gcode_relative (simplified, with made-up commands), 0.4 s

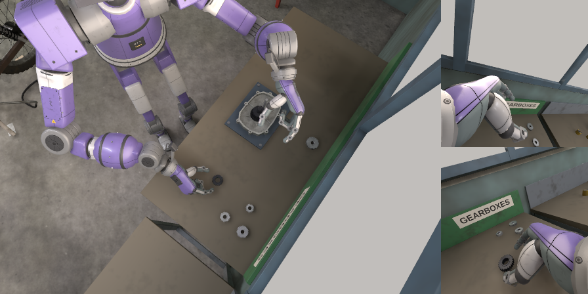R 537 -10 32, 22 75 -62, 96 -28 -1, 36, tips 15 12 124, 14 83 126, 6 44 74, -10 40 65. L 552 201 304, 35 -74 -58, -91 -42 0, 43, tips 15 -7 124, 15 -87 125, 6 -43 74, -10 -40 66. Base. Camera 711 -52 1081, -24 13 -96, 49 87 -1

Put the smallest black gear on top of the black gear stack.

T1 G91 G1 X8.8 Y19.8 Z-13.4 A0.0 B0.0 C0.0 S31.2
T1 M100 (thumb) 0.4 3.6 0.4
T1 M100 (index) 1.0 -3.7 -0.5
T2 G91 G1 X0.0 Y0.0 Z0.0 A0.0 B0.0 C0.0 S43.9
